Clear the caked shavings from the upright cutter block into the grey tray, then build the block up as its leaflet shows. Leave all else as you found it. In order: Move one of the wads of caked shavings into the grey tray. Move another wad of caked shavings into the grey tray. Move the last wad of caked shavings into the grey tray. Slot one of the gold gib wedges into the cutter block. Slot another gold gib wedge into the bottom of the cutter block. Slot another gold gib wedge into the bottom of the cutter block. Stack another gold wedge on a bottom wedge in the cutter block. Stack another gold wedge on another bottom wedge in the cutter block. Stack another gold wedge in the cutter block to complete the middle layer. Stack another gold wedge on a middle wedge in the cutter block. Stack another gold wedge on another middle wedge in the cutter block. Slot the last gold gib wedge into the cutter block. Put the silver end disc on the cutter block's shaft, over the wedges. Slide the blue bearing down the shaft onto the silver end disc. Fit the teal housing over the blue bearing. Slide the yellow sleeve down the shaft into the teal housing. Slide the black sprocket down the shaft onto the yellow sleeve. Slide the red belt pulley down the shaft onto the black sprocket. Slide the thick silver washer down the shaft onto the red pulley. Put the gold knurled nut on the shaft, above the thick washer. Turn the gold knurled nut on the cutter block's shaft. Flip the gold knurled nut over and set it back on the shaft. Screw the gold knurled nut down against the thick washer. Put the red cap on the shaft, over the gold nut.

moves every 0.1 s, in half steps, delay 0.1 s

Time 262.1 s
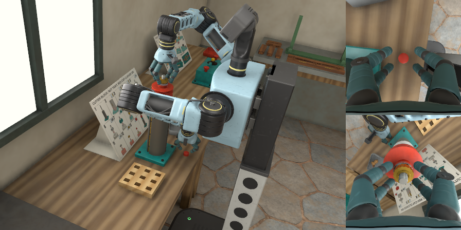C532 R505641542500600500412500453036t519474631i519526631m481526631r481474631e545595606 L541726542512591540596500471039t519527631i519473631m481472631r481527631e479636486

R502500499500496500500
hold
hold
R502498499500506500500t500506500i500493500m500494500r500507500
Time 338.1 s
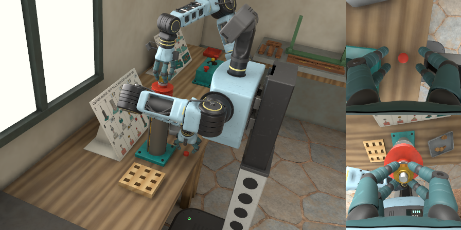C532 R505640542500600500546500589013t519486630i519515630m481515630r481485631e561574592 L541726542513591540596500471053t519535631i519466631m481466631r481533631e479636485

R504494498500494500500t500507498i500489496m500489496r500511496
R504494498500488500500t500501500i500499500m500500499r500500499
R502494499500482500500t500498500i500502500m500502500r500498500
R502496499500474500500t500496500i500504500m500504500r500496500
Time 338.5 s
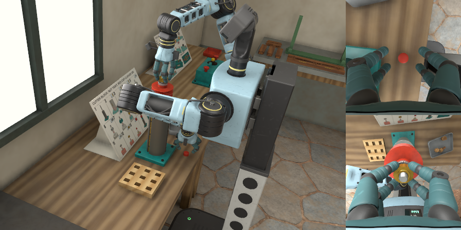C532 R505640542500600500543500590016t520485631i519517631m481516631r481484631e561575593 L541726542513591540596500471053t519535631i519466631m481466631r481533631e479636485

R502496499500454500500t499491500i500508500m500509500r500492500e491510510
R502498499500432500500t499489500i500509500m500510500r500491500
R502500499500402500500t499492500i500507500m500507500r500493500
R502500499500380500500t500497500i500502500m500503500r500497500e473532529
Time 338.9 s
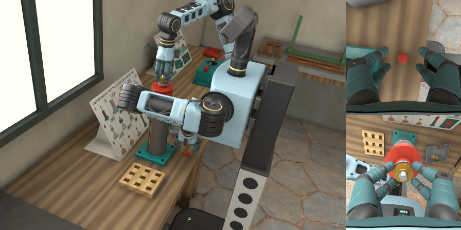C532 R505639542500600500518500598033t519475631i519525631m481525631r481476631e560576594 L541726542513591540596500471053t519535631i519466631m481466631r481533631e479636485

R502500499500366500500
R502500499500360500500m500499500
R502500499500358500500e469538528
R502500499500358500500
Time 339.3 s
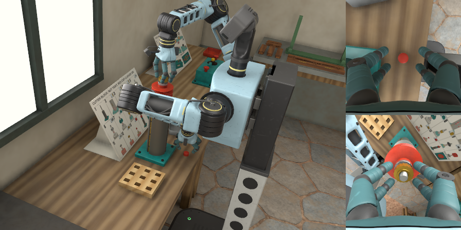C532 R505639542500600500448500586035t519474631i519526631m481526631r481474631e555581599 L541726542513591540596500471053t519535631i519466631m481466631r481533631e479636485

R502500499498358501500e473536522
R502500499498358501500
R502500499500356500500
R502498499500356500500e473538514
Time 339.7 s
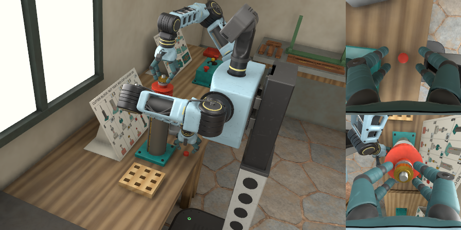C532 R505639542500600500403500524035t519474631i519525631m481525631r481474631e551587603 L541726542513591540596500471053t519535631i519466631m481466631r481533631e479636485

R501500497500356500500
R501500497500358500500
R502500499500358500500e475536508
R502500499500358500500
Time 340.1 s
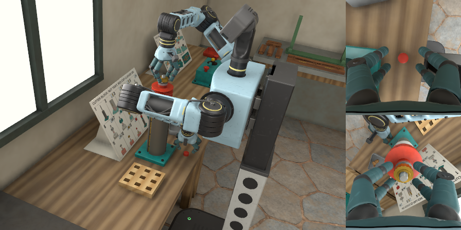C532 R505639542500600500414500448035t519474631i519525631m481525631r481474631e546593605 L541726542513591540596500471053t519535631i519466631m481466631r481533631e479636485

R502500499500358500500
R502500499500356500500e477534503
R501500497500356500500
R502500499502356499500
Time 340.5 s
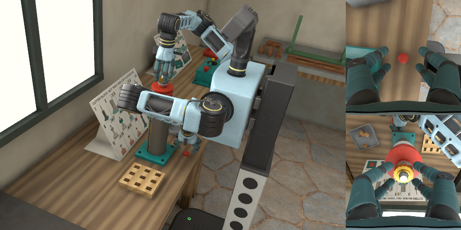C532 R505639542500600500476500403035t519474631i519525631m481525631r481474631e543599606 L541726542513591540596500471053t519535631i519466631m481466631r481533631e479636485

R503498497500358500500e480530500
R503498497500358500500e491512499
R502498499501358502500e496506500
R502500499501356502500e502496499
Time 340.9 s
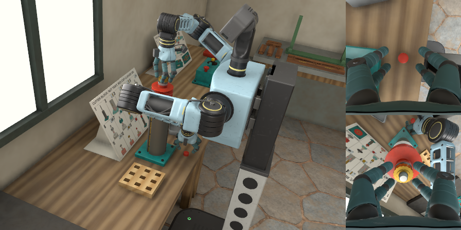C532 R505639542500600500552500414035t519474631i519525631m481525631r481474631e540604606 L541726542513591540596500471053t519535631i519466631m481466631r481533631e479636485

R502500499501356502500e500502500
R502500499500356500500e500500500
R502500499500356500500e497504499
R501500497500356500500e497504499
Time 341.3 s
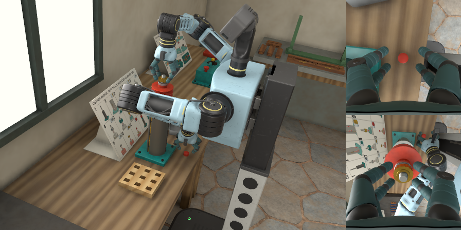C532 R505639542500600500597500476035t519474631i519525631m481525631r481474631e540604607 L541726542513591540596500471053t519535631i519466631m481466631r481533631e479636485

R503500497500356500500e500500500
R504498498500360500500
R504498498500376500500e494512500
R502498499500400500500
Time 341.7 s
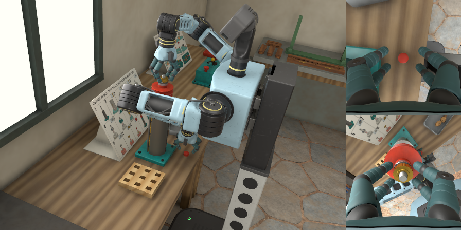C532 R505639542500600500586500551035t519474631i519525631m481525631r481474631e540604606 L541726542513591540596500471053t519535631i519466631m481466631r481533631e479636485

R502498499501436502500
R502500499501466502500
hold
hold
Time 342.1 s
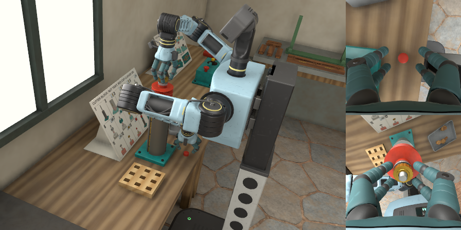C532 R505639542500600500562500578035t519474631i519525631m481525631r481474631e539606606 L541726542513591540596500471053t519535631i519466631m481466631r481533631e479636485

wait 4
R501500497
hold
hold
R502500499500506500500t500511500i500488500m500489500r500512500
R502500499500516500500
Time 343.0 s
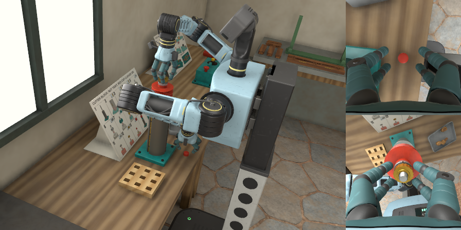C532 R505639542500600500562500579035t519474631i519525631m481525631r481474631e538606606 L541726542513591540596500471053t519535631i519466631m481466631r481533631e479636485

R502500499500540500500t500512500i500488500m500489500r500512500
R504500498500566500500t500501500i500498499m500499500r500503499e509484501
R504500498500596500500t500505498i500491496m500492497r500510496
R504500498500620500500t500510495i500482491m500483492r500518491e518470501
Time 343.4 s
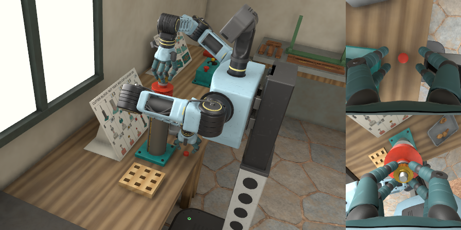C532 R505640542500600500578500562018t519483631i519517632m481518631r481483632e539605606 L541726542513591540596500471053t519535631i519466631m481466631r481533631e479636485

R502500499500634500500t500513494i500479490m500479490r500521490
R502498499500642500500m500482492e521464498
R502498499500644500500
R502498499500646500500e524462494
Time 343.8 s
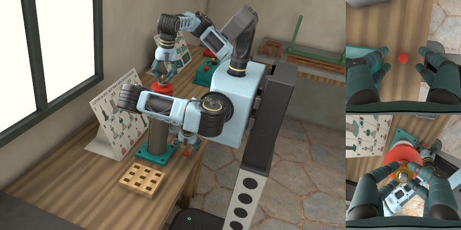C532 R505640542500600500600500495014t520485630i519515630m481515630r481485630e542601606 L541726542513591540596500471053t519535631i519466631m481466631r481533631e479636485

R502498499500646500500t499510496
R502498499500646500500e524462490
R502498499500646500500
R504498498500644500500e525462487
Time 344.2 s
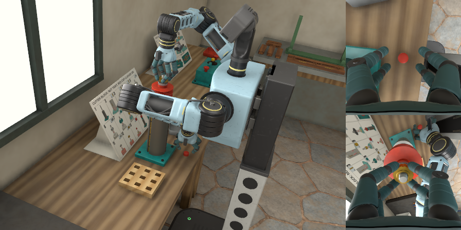C532 R505640542500600500566500425014t519485630i519515630m481515630r481485630e545595605 L541726542513591540596500471053t519535631i519466631m481466631r481533631e479636485

R504498498500644500500
R504498498500644500500e526462485
R504498498500646500500
R504498498500646500500e528460479
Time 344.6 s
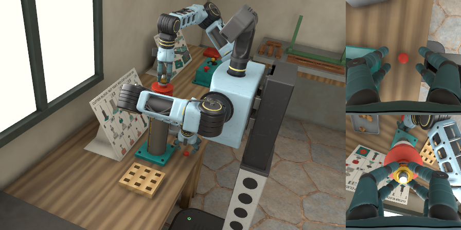C532 R505640542500600500493500400014t519485630i519515630m481515630r481485630e549589604 L541726542513591540596499471053t519535631i519466631m481466631r481533631e479636485

R504498498500646500500
R504498498500646500500e530460474
R504498498500646500500
R504498498500644500500
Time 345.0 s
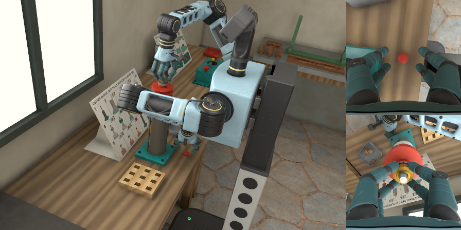C532 R505640542500600500424500435014t519485630i519515630m481515630r481485630e554583600 L541726542513591540596499471053t519535631i519466631m481466631r481533631e479636485

R504498498500644500500e517476480
R504498498500644500500e512486486
R504498498500646500500e505492491
R503498497500646500500e502498495
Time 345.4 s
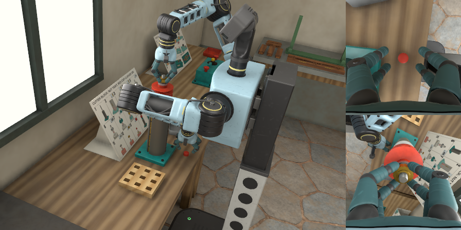C532 R505640542500600500400500509014t519485630i519515630m481515630r481485630e557579597 L541726542513591540596500471053t519535631i519466631m481466631r481533631e479636485

R503498497500646500500e497500499
R503498497500646500500e496504502
R503498497500644500500e496502502
R503498497500644500500e498500501
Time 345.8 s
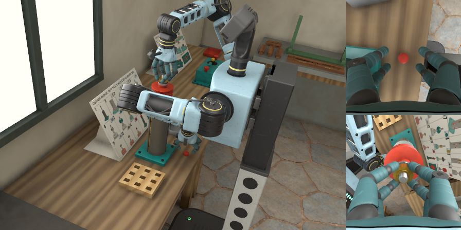C532 R505640542500600500437500578014t519485630i519515630m481515630r481485630e558578596 L541726542513591540596500471053t519535631i519466631m481466631r481533631e479636485

R503498497500644500500
R503498497500642500500
R503498497502626499500
R503498497500602500500
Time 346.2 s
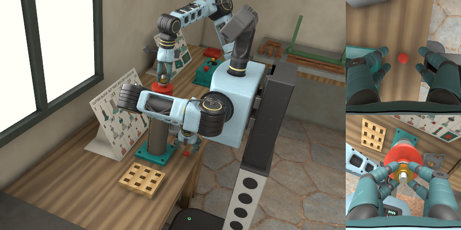C532 R505640542500600499510501599014t519485630i519515630m481515630r481485630e559577596 L541726542513591540596499471053t519535631i519466631m481466631r481533631e479636485

R503496497500566500500e515484479
R503496497500536500500
hold
hold
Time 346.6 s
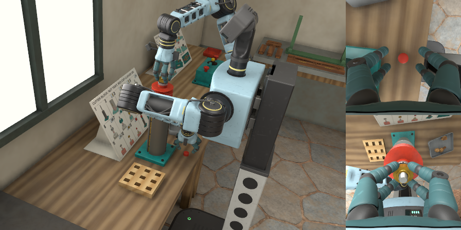C532 R505640542500600499546500589014t519485630i519515630m481515630r481485630e562574592 L541726542513591540596499471053t519535631i519466631m481466631r481533631e479636485

hold
hold
R503498497500494500500t499505498i500490496m500491497r500510496
R503498497500488500500t500501500i500499500m500501500r500501500
R503498497500480500500t500498500i500502500m500502500r500498500
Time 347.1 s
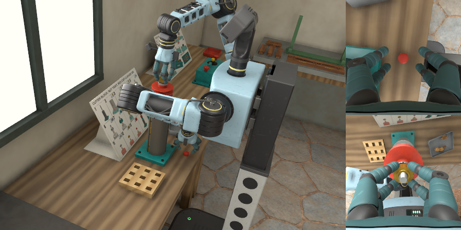C532 R505640542500600500546500589014t519485630i519516630m481515630r481485630e562574592 L541726542513591540596500471053t519535631i519466631m481466631r481533631e479636485

R502498499500472500500t500496500i500504500m500504500r500496500
R502498499500454500500t500492500i500507500m500507500r500492500
R502498499500432500500t499490501i500508500m500509501r500491500
R502498499500404500500t499492501m500508501r500493500e478524525
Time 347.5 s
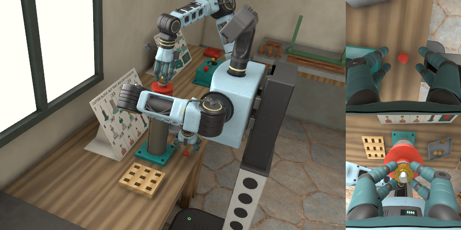C532 R505640542500600500533500594023t520481630i519520631m481519630r481480631e560575593 L541726542513591540596500471053t519535631i519466631m481466631r481533631e479636485

R502500499500380500500t499496501i500503500m500504501r500497500
R502500499500366500500
R502500499500360500500t500501500e469538530
R502500499500358500500t500501500
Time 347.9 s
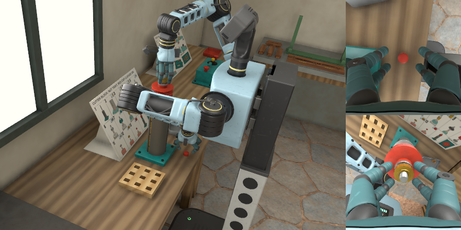C532 R505640541500600500475500597036t519474631i519526631m481526631r481474631e556580598 L541726542513591540596500471053t519535631i519466631m481466631r481533631e479636485

R502500499498358501500e472538525
R502500499498356501500
R502500499500356500500e472538521
R502500499500356500500
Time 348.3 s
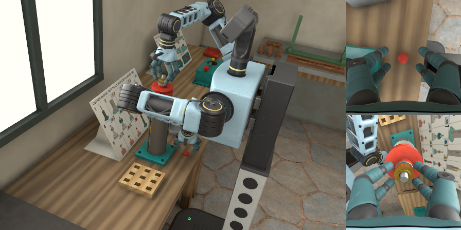C532 R505640542500600500414500552035t519475631i519526631m481526631r481474631e552586602 L541726542513591540596500471053t519535631i519466631m481466631r481533631e479636485

R501500497500358500500e473536514
R501498497500358500500
R501498497500358500500
R502498499500356500500e475538508
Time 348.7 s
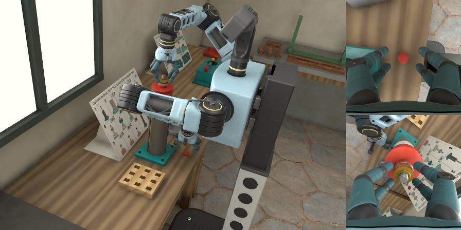C532 R505640541500600500403500476035t519475631i519526631m481526631r481474631e548591604 L541726542513591540596500471053t519535631i519466631m481466631r481533631e479636485

R502500499500356500500
R502500499500356500500e478534505
R502500499500358500500
R502500499502358499500
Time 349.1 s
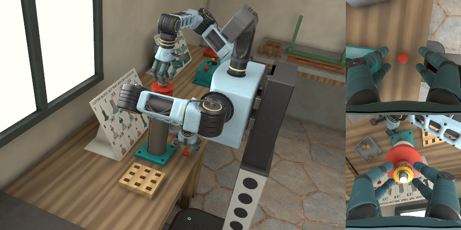C532 R505640542500600500449500414035t519475631i519526631m481526631r481474631e544598606 L541726542513591540596500471053t519535631i519466631m481466631r481533631e479636485

R501500497500358500500e478534500
R501500497500356500500
R501500497500356500500e489518500
R502500499500356500500e494510500
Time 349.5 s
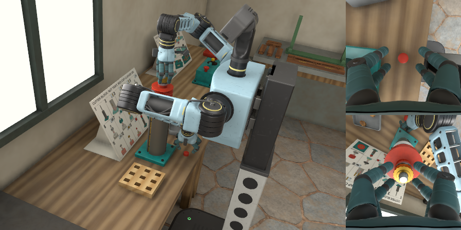C532 R505640542500600500525500403035t519475631i519526631m481526631r481474631e541603606 L541726542513591540596500471053t519535631i519466631m481466631r481533631e479636485

R502498499501358502500e496504500
R504500498501358502500e500500500
R504500498501356502500e496506500
R504500498500356500500e502498499
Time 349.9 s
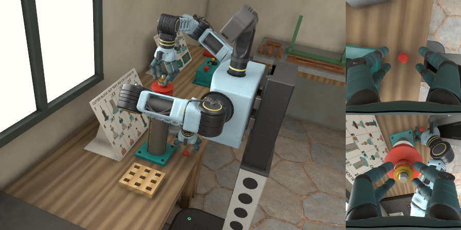C532 R505640542500600500586500449035t519475631i519526631m481526631r481474631e540604607 L541726542513591540596500471053t519535631i519466631m481466631r481533631e479636485

R502498499500356500500e497504499
R502498499500356500500
R501498497500360500500e487522499
R501500497500376500500
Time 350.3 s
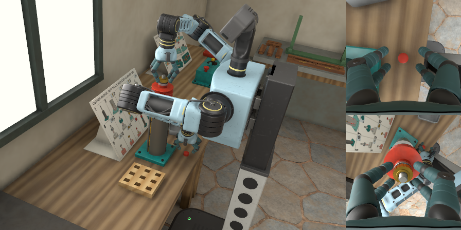C532 R505640542500600500597500525035t519475631i519526631m481526631r481474631e539605607 L541726542513591540596500471053t519535631i519466631m481466631r481533631e479636485

R502500499500400500500
R502500499500434500500
hold
hold
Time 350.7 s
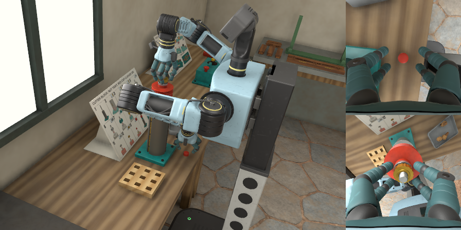C532 R505640542500600500566500575035t519475631i519526631m481526631r481474631e537609606 L541726542513591540596500471053t519535631i519466631m481466631r481533631e479636485

hold
hold
hold
R502500499501508502500t500512500i500489500m500488500r500511500
R502500499501518502500
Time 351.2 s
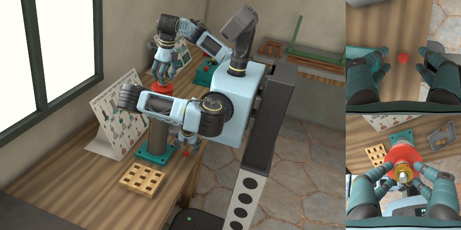C532 R505640542500600500561500579035t519475631i519526631m481526631r481474631e537609606 L541726542513591540596500471053t519535631i519466631m481466631r481533631e479636485

R502498499500540500500t500512500i500489500m500487500r500512500e507488501
R504498498500564500500t500500499i500495500m500494500r500505500
R504498498500596500500t500504499i500496499m500494498r500504499
R504500498500620500500t500510496i500488495m500485493r500512495e516472502
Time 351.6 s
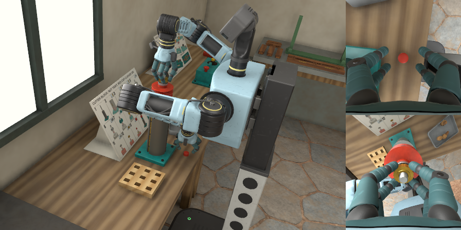C532 R505640542500600500574500567018t519483632i519517631m481518633r481483632e538608606 L541726542513591540596500471053t519535631i519466631m481466631r481533631e479636485

R501500497500636500500t500516494i500481491m500478489r500520491
R502500499500642500500t500516493i500479490m500477489r500522489
R502498499500644500500r500521490e521466498
R502498499500644500500
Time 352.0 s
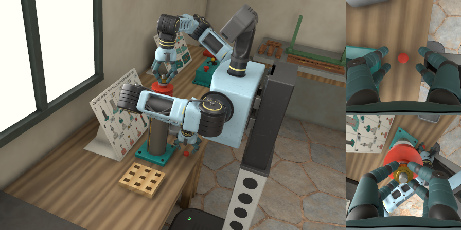C532 R505640542500600500600500505013t519486631i519515630m481515631r481485631e540604607 L541726542513591540596500471053t519535631i519466631m481466631r481533631e479636485

R504496498500646500500e524462494
R504496498500646500500
R504498498500646500500e522462491
R504498498500646500500
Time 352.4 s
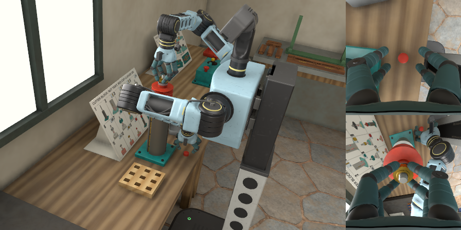C532 R505641542500600500574500432013t520486630i519515630m481515631r481485630e544598606 L541726542513591540596499471053t519535631i519466631m481466631r481533631e479636485

R502498499502644499500e523460488
R504496498502644499500
R504496498500646500500
R504498498500646500500e526462485
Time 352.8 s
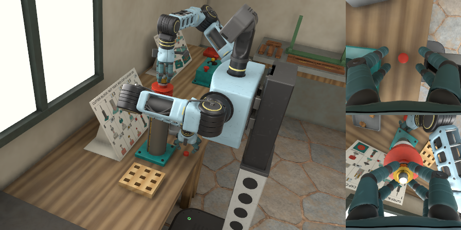C532 R505641542500600500503500400012t520486630i519515630m481515631r481485630e547592604 L541726542513591540596499471053t519535631i519466631m481466631r481533631e479636485

R504498498500646500500
R504496498500644500500e529458477
R504496498500644500500
R504496498500646500500e530460474
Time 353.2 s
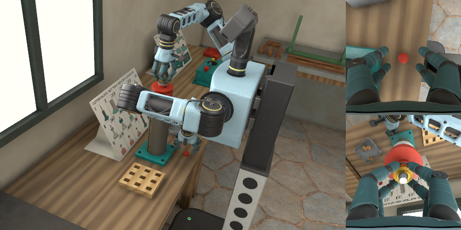C532 R505641542500600500438500422012t520486630i519515630m481515631r481485630e551586602 L541726542513591540596499471053t519535631i519466631m481466631r481533631e479636485

R504498498500646500500
R504498498500646500500t498512495m501478489r501520490
R504496498500646500500e517476480
R504496498500644500500e508488488
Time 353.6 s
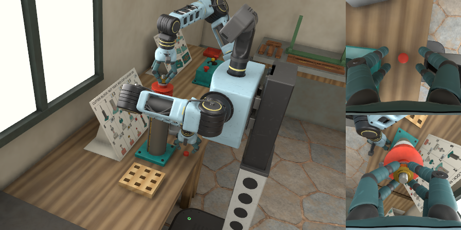C532 R505641542500600500400500499012t520486630i519515630m481515631r481485630e556580598 L541726542513591540596499471053t519535631i519466631m481466631r481533631e479636485

R503496497500644500500e505492491
R504496498500644500500e502496495
R504496498500646500500e499500498
R504498498500646500500e498502501
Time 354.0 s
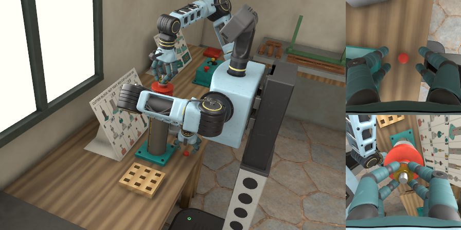C532 R505641542500600499429501571012t519486630i519515630m481515631r481485630e558578596 L541726542513591540596499471053t519535631i519466631m481466631r481533631e479636485

R504498498500646500500e500498496
R503498497500642500500i501480490m501478489r501520490
R503496497500626500500i501480490m501478489r501520490
R503496497500602500500i501480490m501478489r501520490
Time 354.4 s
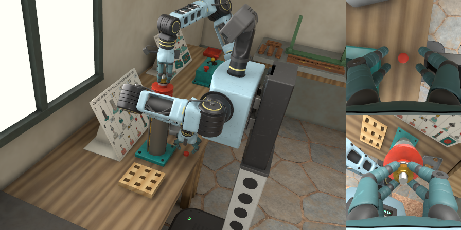C532 R505641542500600500501500600012t519486630i519515630m481515631r481485630e558578596 L541726542513591540596499471053t519535631i519466631m481466631r481533631e479636485

R503496497500566500500i501480491m501478489r501520491
R503496497500536500500i501480491m501478489r501520491
Ri501480491m501478489r501520491
Ri501480490m501478489r501520490
